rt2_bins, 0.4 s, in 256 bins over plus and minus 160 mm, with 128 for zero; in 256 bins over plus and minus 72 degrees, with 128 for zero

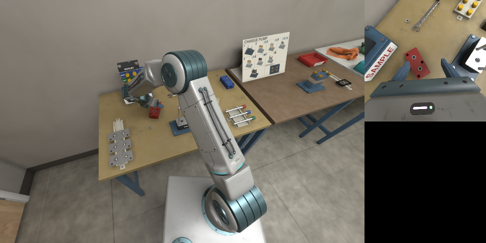R 580 331 119, 50 -28 -82, -49 -87 0, 82. Base. Camera -3 153 733, 59 2 -80, 3 -100 0

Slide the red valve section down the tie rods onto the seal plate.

0 124 145 113 122 115 163 64 128 128 128
